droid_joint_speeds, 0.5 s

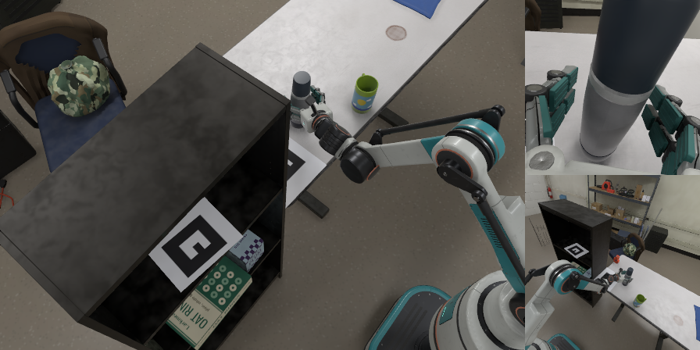R joints 8 53 146 139 -29 45, 879 -199 910, 82 -44 -37, -47 -88 0, 89. Torso joints 68. Camera 370 562 2138, 31 -34 -89, -77 -64 -2

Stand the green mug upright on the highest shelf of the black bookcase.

[-0.02, -0.07, 0.08, -0.04, -0.01, 0.04, 0.25, 0.000]
